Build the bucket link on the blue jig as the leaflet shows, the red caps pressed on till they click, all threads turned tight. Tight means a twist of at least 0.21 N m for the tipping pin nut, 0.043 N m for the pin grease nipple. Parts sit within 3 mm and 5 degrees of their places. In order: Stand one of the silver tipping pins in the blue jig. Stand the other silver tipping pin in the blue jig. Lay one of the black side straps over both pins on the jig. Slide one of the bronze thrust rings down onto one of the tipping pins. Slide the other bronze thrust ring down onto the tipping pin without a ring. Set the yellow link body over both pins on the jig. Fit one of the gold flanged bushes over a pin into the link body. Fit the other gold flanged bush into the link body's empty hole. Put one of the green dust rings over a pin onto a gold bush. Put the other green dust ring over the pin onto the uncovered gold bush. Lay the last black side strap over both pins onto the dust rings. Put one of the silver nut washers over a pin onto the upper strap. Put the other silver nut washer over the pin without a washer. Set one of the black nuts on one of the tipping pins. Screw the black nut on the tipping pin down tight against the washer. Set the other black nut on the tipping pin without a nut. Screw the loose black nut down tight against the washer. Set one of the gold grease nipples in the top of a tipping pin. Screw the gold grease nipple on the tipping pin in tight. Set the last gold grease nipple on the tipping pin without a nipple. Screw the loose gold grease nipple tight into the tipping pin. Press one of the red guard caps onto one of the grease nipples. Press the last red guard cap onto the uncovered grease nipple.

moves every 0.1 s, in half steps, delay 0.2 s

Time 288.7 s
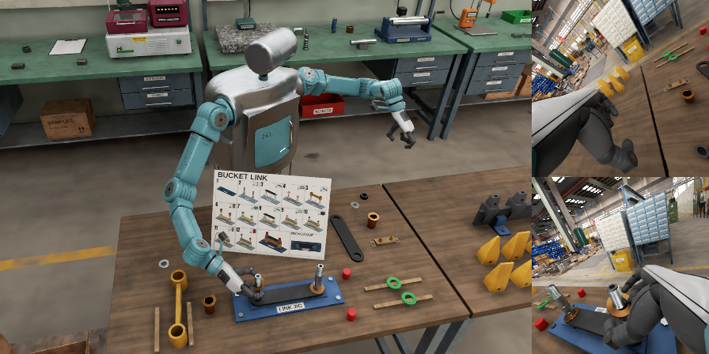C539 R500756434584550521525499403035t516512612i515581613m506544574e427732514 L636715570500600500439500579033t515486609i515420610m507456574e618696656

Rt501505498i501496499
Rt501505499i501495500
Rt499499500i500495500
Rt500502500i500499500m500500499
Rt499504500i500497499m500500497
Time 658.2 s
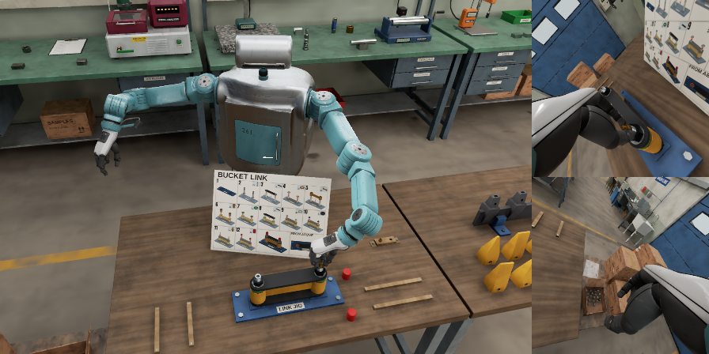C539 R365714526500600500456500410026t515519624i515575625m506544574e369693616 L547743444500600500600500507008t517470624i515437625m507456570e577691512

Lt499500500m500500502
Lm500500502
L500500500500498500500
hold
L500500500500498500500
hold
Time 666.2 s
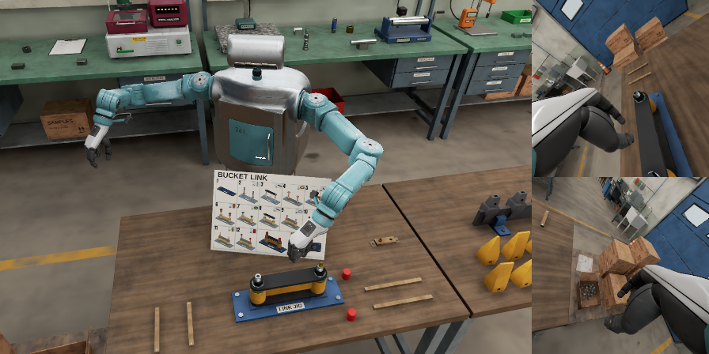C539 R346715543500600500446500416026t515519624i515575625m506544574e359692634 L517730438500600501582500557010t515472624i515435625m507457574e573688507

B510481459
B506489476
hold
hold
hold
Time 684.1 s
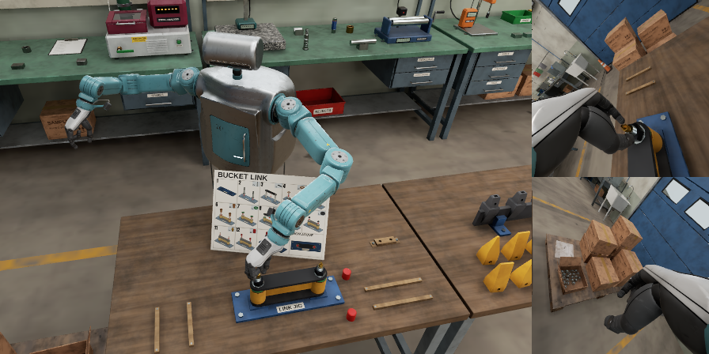C539 R325714566500600500434500425026t515519624i515575625m506544574e353693651 L498743433500600500577500564012t515472624i515434625m507457570e561693504

Lm500500502
Lm500500502
Lt500499500i500502500m500500503
Lt501494499i501506499m500500501
L499500501500488500500t500499500i500502500m500500502
L499500501500464500500t501494498i501506498m500500499
L500500500500438500500t499502501i499498501m500500501
L501502501500420500500
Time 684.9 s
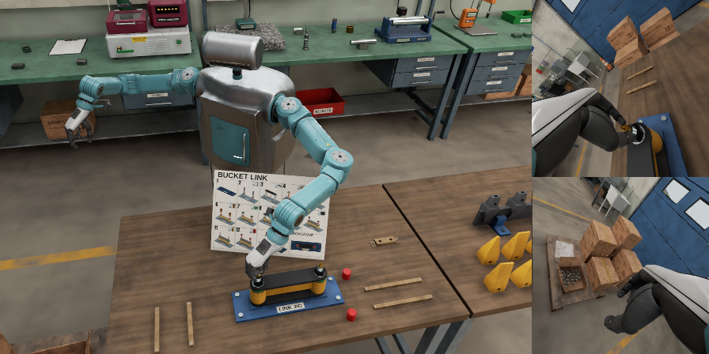C539 R325714566500600500434500425026t515519624i515575625m506544574e353693651 L498743433500600500569500572006t516468624i516439625m506457574e562693504

L500500500500410500500
L499500499499406501500t500501500i500499500
L499500499499404501500
L500500500500404500500
L500500500500406500500
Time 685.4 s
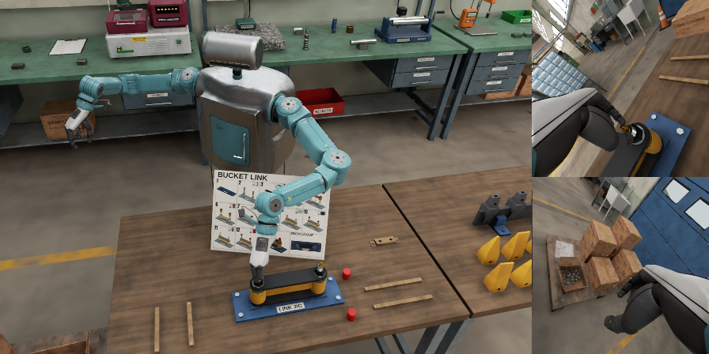C539 R325714566500600500434500425026t515519624i515575625m506544574e353693651 L498743433499600500498500600009t515470624i515437626m506457574e557694502

L499500499501406499500
L499500501501404499500
L499500501501404499500
L499500501501412499500t500495500i500505500e403494488
L499502501501426499500
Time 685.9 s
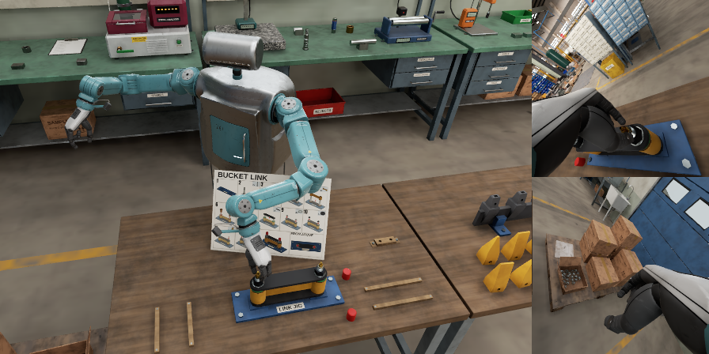C539 R325714566500600500434500425026t515519624i515575625m506544574e353693651 L498743433499600500423500564009t515470624i515437626m506457574e535698497

L500500503501450499500i500505500
L500502503501478499500t500499500i500503499
L500500500500510500500t500494499i501507498m500500499
L500500500500542500500t501489497i502512496m500500497
L500500500500572500500t501486495i502514495
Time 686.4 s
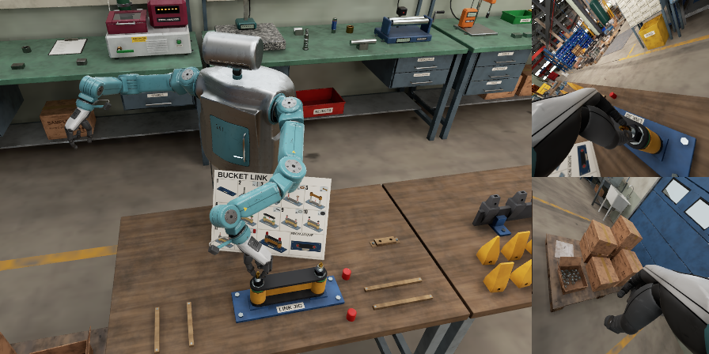C539 R325715566500600500434500425026t515519624i515575625m506544574e353692651 L498743433500600500406500534002t515466624i516442625m506457574e524696496

L500500500500594500500m500500497e604500511
L500500500500604500500t501491497i502510497m500500497
L501500501500608500500t501489497i502511497m500500497
L503500500501610501500t501487496i502512496m500500497
L501500499501610501500t501488496m500500497e581480530
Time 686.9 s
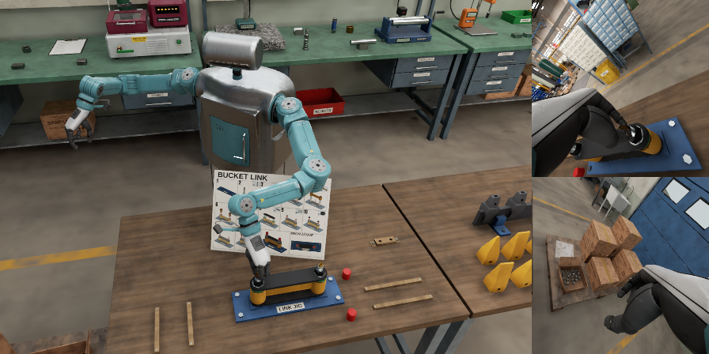C539 R325715566500600500434500425026t515519624i515575625m506544574e353693651 L498743433501600500460500592000t515465624i516444625m507456569e548697499

L501500499501606501500t500495498i501505498m500500497
L503500500500600503500t499500500i500499500m500500497
L503500500500594503500m500500501
L503500497499590501500t499496499i500505498m500500503
L503500497500588500500t500491498i501510497m500500502
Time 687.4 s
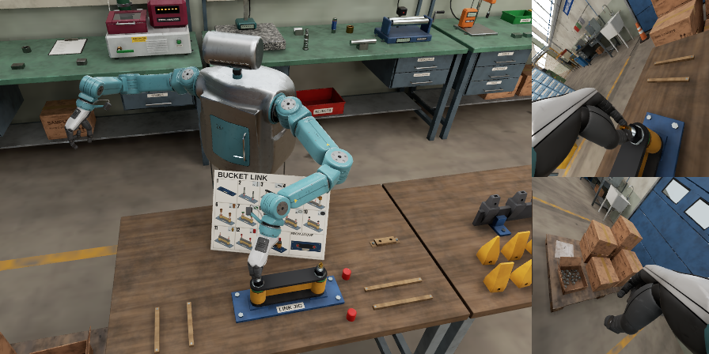C539 R325715566500600500434500425026t515519624i515575625m506544574e353692652 L498743434501600500550499587002t516466624i516442626m507456566e562693505

L500500497501590501500t500490497i502511496m500499498
L500500497501592501500t500489497i502512496m500500497
L501500499501590501500t500491497i502510496m500500497
L501500499500582500500t500494498i501507498m500500497
L500500500500562500500t500497499i501504499m500499499
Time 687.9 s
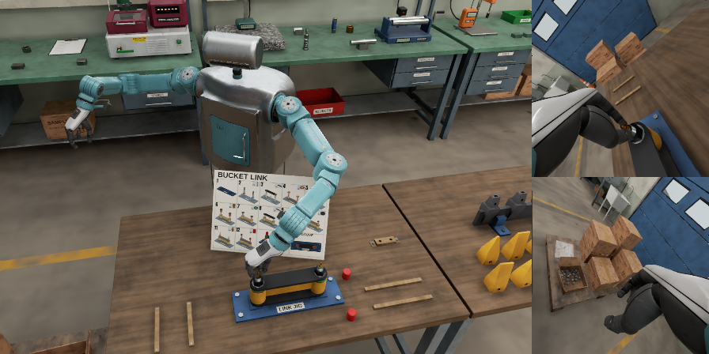C539 R325714566500600500434500425026t515519624i515575625m506544574e353692652 L498743433501600500597499524000t516465624i516443625m507456565e551695500

L500500500501530501500t499500500i500501500m500500501
Lt500501500i500500499
Lt500501500i500499500
Lt500502500i500498500
Lt500503500i500498500
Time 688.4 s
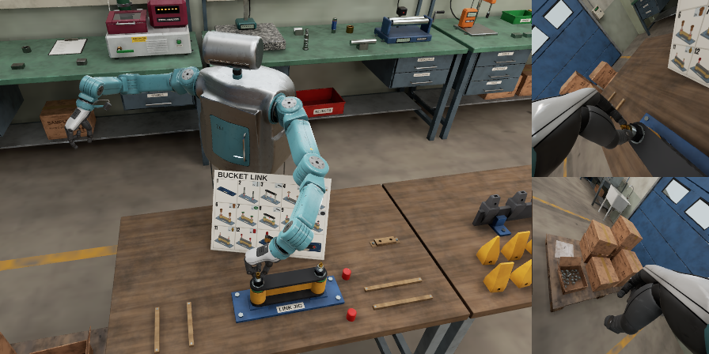C539 R325714566500600500434500425026t515519624i515575625m506544574e353692652 L498743433500600500600500496003t516466624i516441626m507456565e540693497

Lt500504500i499497500
Lt500502500i499497500m500500501
L500500500500484500500m500502503
L500500500499458499500m500502504
L503500500499434499500t500501500i500499500m500502504e594506529
L500498500499418501500t499501500m500500502
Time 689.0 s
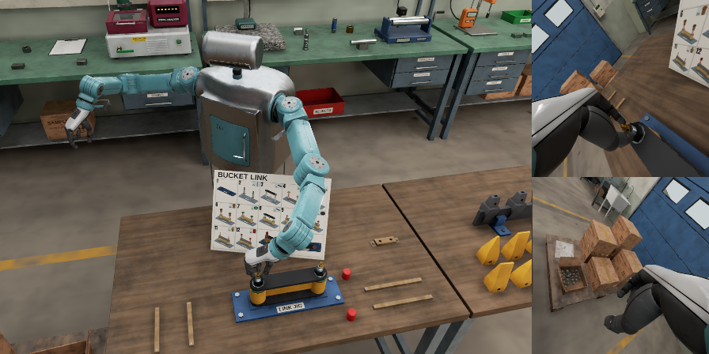C539 R325715566500600500434500425026t515519624i515575625m506544574e353692652 L498743433500600500600500505007t516470624i515437626m507457567e546695498

L499500501500412503500m500500502
L497498503500412503500m500500502
L499500501500412503500
L499500499500410503500m499500502
L499500499499408501500m499499502
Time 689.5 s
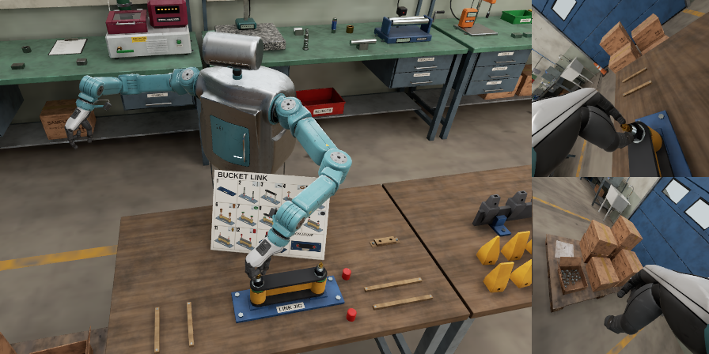C539 R325714566500600500434500425026t515519624i515575625m506544574e353693651 L499743433501600500571499571008t515470624i516436626m507458571e562693505

L499498499500404500500
L500498500500398500500m500499501
L500500500500392500500m500499501
L500500497500390500500
L499500499499390499500
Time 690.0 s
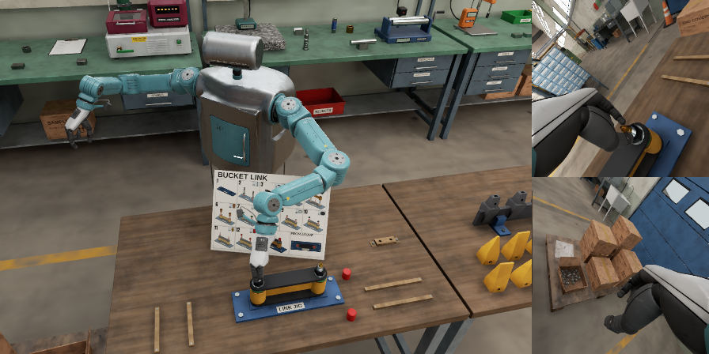C539 R325714566500600500434500425026t515519624i515575625m506544574e353693651 L498743433500600501492499600008t515470624i516436626m506457573e554695501

L499500501500390497500e390504475
L500502503501396499500t500496500i500505500
L500500503501410499500t500495500i500506500
L500502503501432499500
L500500503501466499500t500498499i500503499
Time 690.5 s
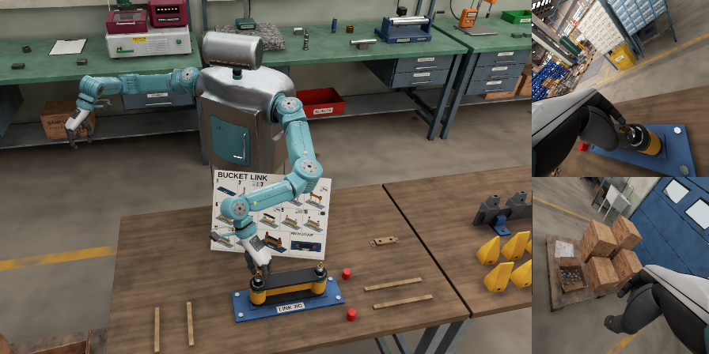C539 R325714566500600500434500425026t515519624i515575625m506544574e353693651 L498743433499600499414500551006t515469624i516438626m506457574e528697496

L499500501501502499500t500494498i501507498m500500499
L500500500500536500500t501489497i502512496m500500497
L500500500500566500500t501493498i502509497
L501500501500590500500t500495499i501506498m500500497e600502509
L501500501500602500500t500493498i501506498m500500497
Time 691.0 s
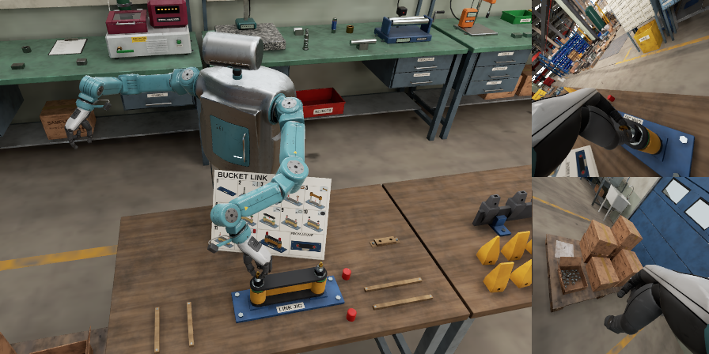C539 R325715566500600500434500425026t515519624i515575625m506544574e353693651 L498743433500600500412500547000t516465624i516444625m506457572e531698496

L501500501500608500500t500491497i501507497m500500497
L503500500503610500500t500489497i501508497m500500497
L504500502503610500500t500488496i501510496m500500497e587480530
L504500502500608500500t500487496i501511496m500500497
L506500500499602501500i502511496m500500497
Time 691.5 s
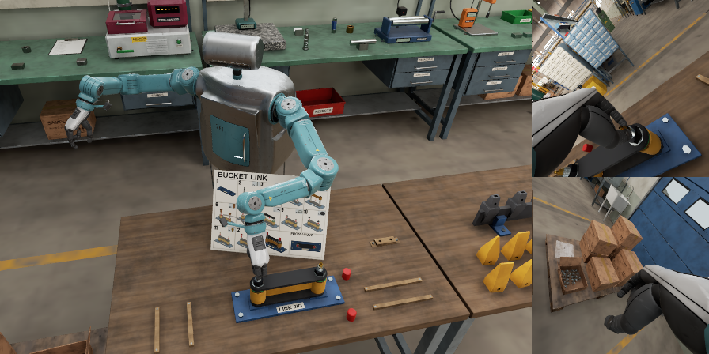C539 R325715566500600500434500425026t515519624i515575625m506544574e353692652 L498743433501600501485500599000t516465624i516444625m506456568e555695502

L506500497500596503500t500488496m500500497
L506500497501592501500
L504500496500588500500
L506500494499588501500m500499499
L506500494500592500500
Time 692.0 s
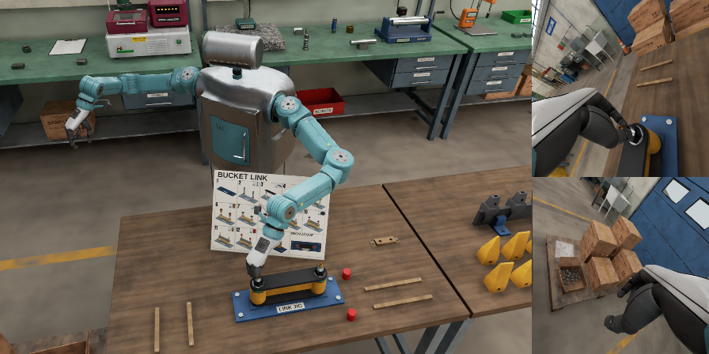C539 R325715566500600500434500425026t515519624i515575625m506544574e353692652 L498743434501600501567499574000t516464624i517444625m506456564e561694504

L504500493500590500500
L503500494501584501500
L501500499500568503500t499493498i501508498
L500500500500538500500t500498499i500502499
L499500499t500501500i500499500
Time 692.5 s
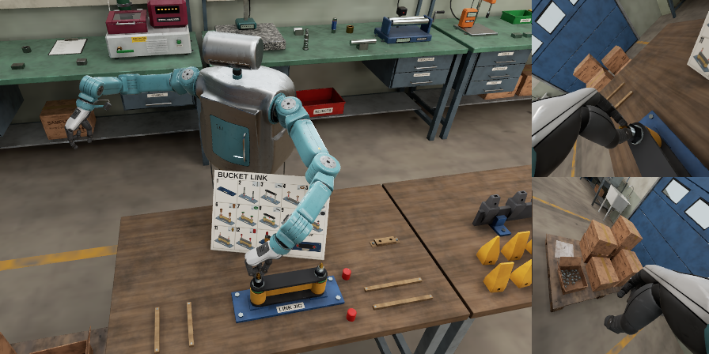C539 R325714566500600500434500425026t515519624i515575625m506544574e353692651 L498743433500600500600500506000t517464624i517444625m506455563e543694497

L500500497500500500500t500501500i500499500
Lt499502500i500498500
Lt499502500i500498500
Lt499503499i500498499
hold
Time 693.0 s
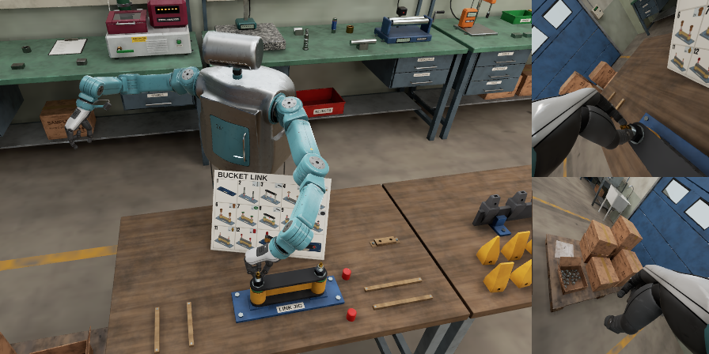C539 R325714566500600500434500425026t515519624i515575625m506544574e353692652 L498743433500600500600500496004t517467624i516440625m506455563e540693497

L500500500500490500500t500501500
L501500499500462500500m500500501
L501500499500436500500t499500501i499498501m500499504e591508529
L501500501500420500500t499501501m500500505
L499500501500414500500m500501508
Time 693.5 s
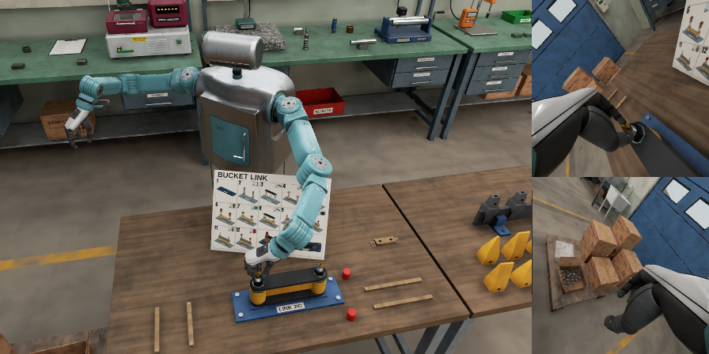C539 R325715566500600500434500425026t515519624i515575625m506544574e353692651 L498743433501600500599499514007t517469624i516439625m506455564e550695500

L499500501499412501500t499501500
L499500501498412504500i500499500m500500502
L499500501500412503500m500500502
L497500500500408503500m500500502
L499498499499404501500
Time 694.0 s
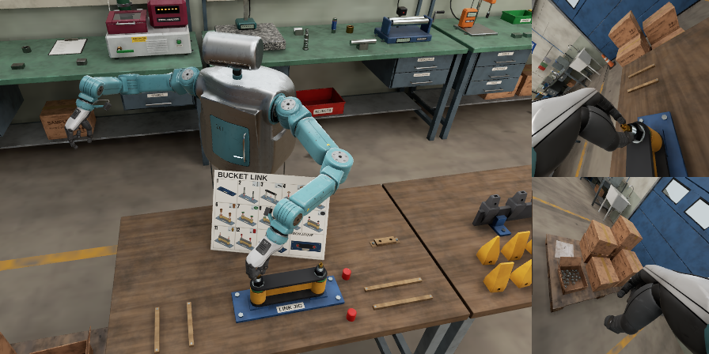C539 R325714566500600500434500425026t515519624i515575625m506544574e353692651 L499743433500600500561500579009t516470624i516436626m506456571e563693505

L499498499500398500500m500500502
L499498499500394500500
L499500499500390500500
L501502499500390500500
L500502500501390499500e394502474
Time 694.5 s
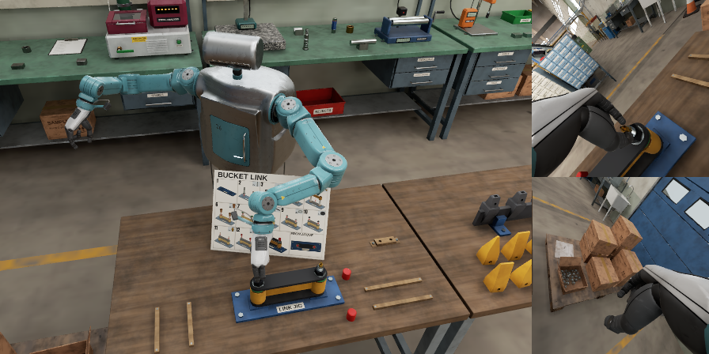C539 R325714566500600500434500425026t515519624i515575625m506544574e353692651 L498743433499600500476500597009t516470624i516436626m506456574e550697500

L499500501501394499500t500497500i500504500
L500498503501406499500t500495500i500506500
L500500503503426497500
L500502503503460497500t500499500i500502500
L499500501501494499500t500496498i501505498m500500499
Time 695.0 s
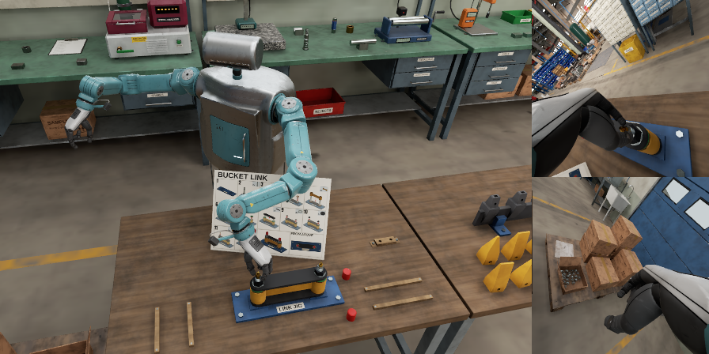C539 R325715566500600500434500425026t515519624i515575625m506544574e353693651 L498742433499600499409499541004t516467624i516440626m506456574e525696496

L501500501500530500500t501491497i502510496m500500497
L501502501500560500500t501487496i502514495
L500500500500586500500m500500497
L500500500500602500500m500500497e606498515
L500500500500608500500m500500497
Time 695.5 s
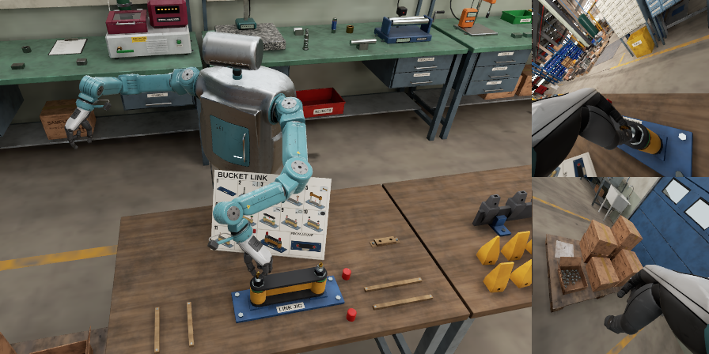C539 R325714566500600500434500425026t515519624i515575625m506544574e353693651 L498743433500600500418500557000t516465624i516443625m507456572e535698497

L501500501501608501500m500500497
L501500501501608501500t500488496i502511496m500500497e588482529
L501500499501608501500
L501500499501604501500m500500497
L501500499500598503500
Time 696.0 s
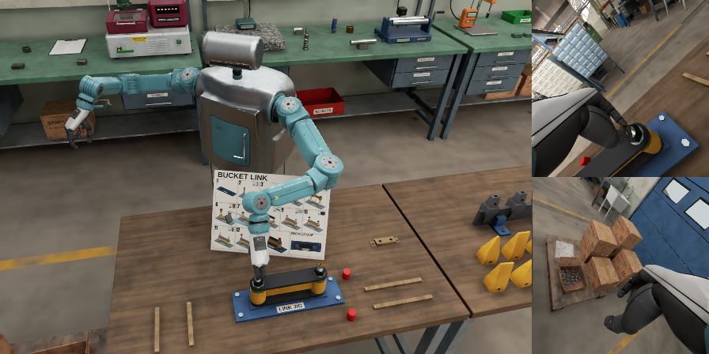C539 R325715566500600500434500425026t515519624i515575625m506544574e353693651 L498743433501600500500500600000t516465624i516443625m507456567e558694503

L503500497499592501500m500500497
L503500497499588501500
L503500497501588501500
L503500497501590501500m500499499
L502500496501592501500
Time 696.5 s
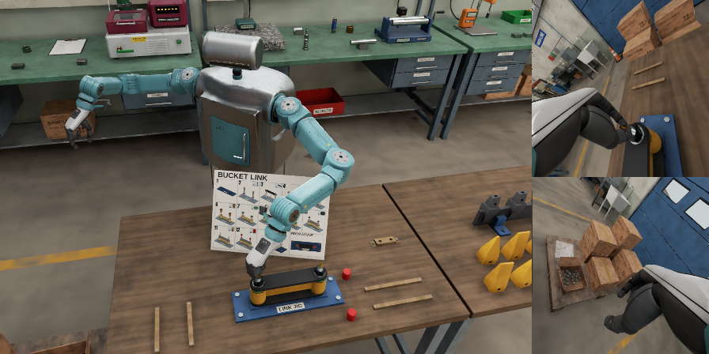C539 R325714566500600500434500425026t515519624i515575625m506544574e353693651 L498743433501600500576499565000t516464624i516443625m507456564e560694504

L502500496500586500500
L500500497499572501500t499491497i501509497
L500500500501542501500t499497499i500503499
Lt499500500i500499500
L500500497500502500500t499501500i500499500
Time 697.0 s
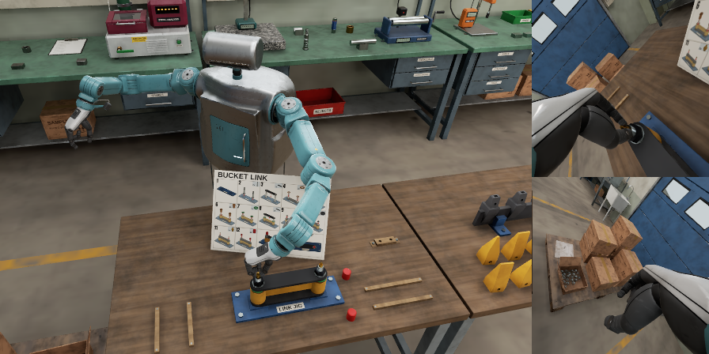C539 R325715566500600500434500425026t515519624i515575625m506544574e353693651 L498743433500600500600500499001t517464624i516443625m507455563e541694497

Lt499502500i500498500
Lt500503500i500498500
Lt500503500i500498500
Lt500502500i500497500m500500502
L500500500500484500500t499501500m500501505
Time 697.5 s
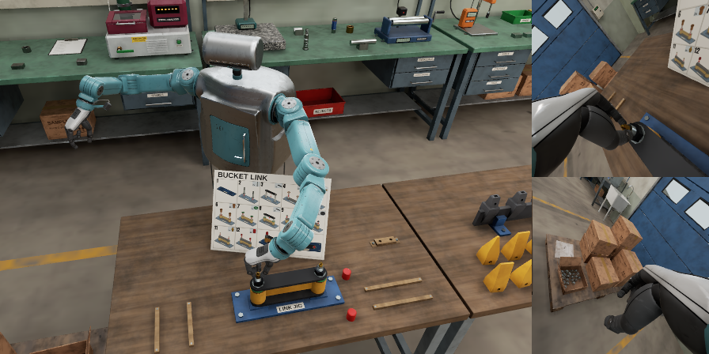C539 R325715566500600500434500425026t515519624i515575625m506544574e353693651 L498743433500600500600500496005t516467624i516440625m507455563e540694497

L501500499500458500500t499501500i499498500m500502507e569508520
L503500500500434500500m500501504
L500500503500418500500i499499500m500500502
L499500501499412501500m500500502
L499498501500412503500t499501500
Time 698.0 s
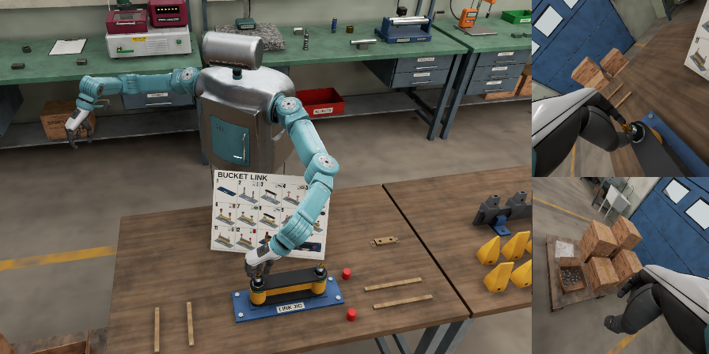C539 R325714566500600500434500425026t515519624i515575625m506544574e353693651 L499743433501600500595499530007t516469624i515437625m507457569e555695502

L499498501500412503500m499500502
L499500501500410503500m499500502
L499500499499408501500m500500502
L500500497500404500500m500500502
L499500499500396500500m500500502
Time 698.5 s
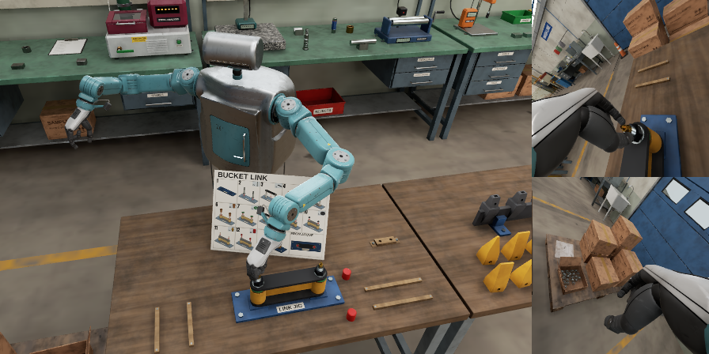C539 R325714566500600500434500425026t515519624i515575625m506544574e353693651 L498743433500600500545500589008t515470624i515436625m506457572e562693504

L499500499500392500500
L500498500500390500500
L500500500500390500500e403508471
L500500500501390499500
L500500500501396499500t500497500i500504500
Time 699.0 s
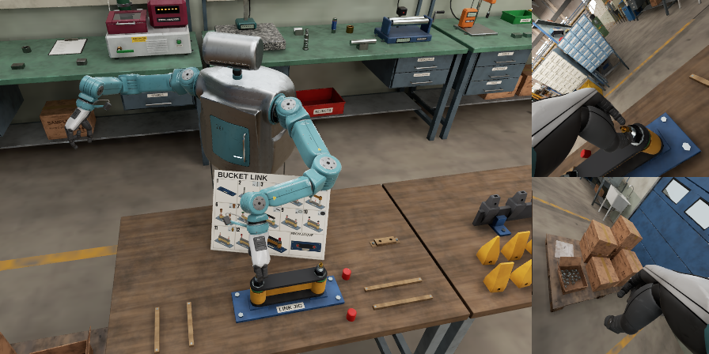C539 R325714566500600500434500425026t515519624i515575625m506544574e353693651 L498743433499600500454500589008t515470624i515436625m506457574e544697498

L498502504501410499500i500505500
L498502504501432499500t500497500
L500500503501466499500t500497501i500503500
L501500501501502499500i500502500
L500500500501536499500t500500499i500503499
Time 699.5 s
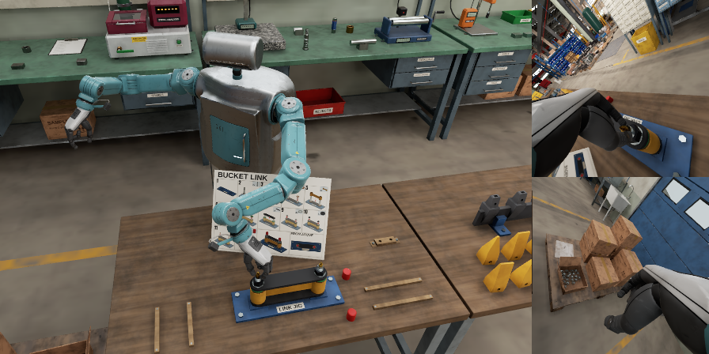C539 R325715566500600500434500425026t515519624i515575625m506544574e353693651 L498743433499600500405499532004t515467624i516440626m506457574e523697496

L500502500500566500500t500496498i501507498m500500498
L500502500500590500500t500495498i501507498m500500497e602500511
L501500501500602500500t500493498i501508497m500500497
L501500501500608500500t501491497i502508497m500500497
L501500501500610500500t501489496i502509496m500500497
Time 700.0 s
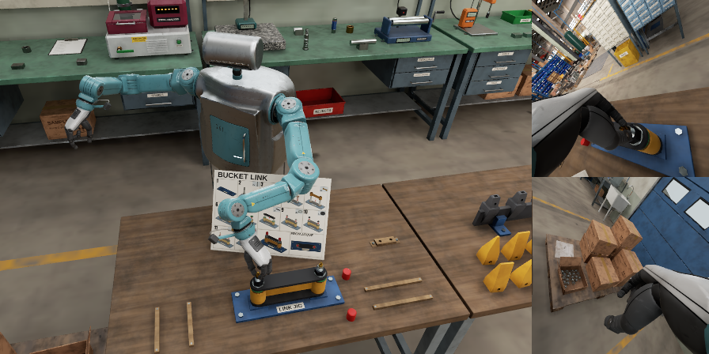C539 R325714566500600500434500425026t515519624i515575625m506544574e353692652 L498743433500600500433500574001t516466624i516443625m506457572e541697498

L501500501501610501500t501488496i502510496m500500497
L503498500501606501500t500489496m500500497e570480527
L504498499501600501500i501511496m500500497
L504498499500596500500m500500497
L504498499499592501500
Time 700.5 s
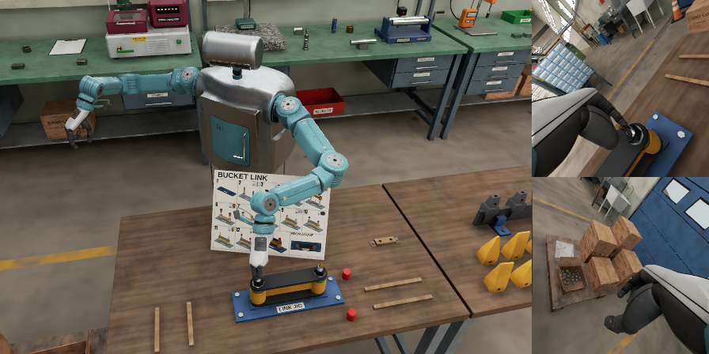C539 R325715566500600500434500425026t515519624i515575625m506544574e353693651 L498743433501600500523499597000t517464623i517444624m506457568e561694504

L504498496500588503500t499490497m500500497
L504498496501588501500
L504498496500592500500
L503500494500590500500m500499499
L503500494501584501500
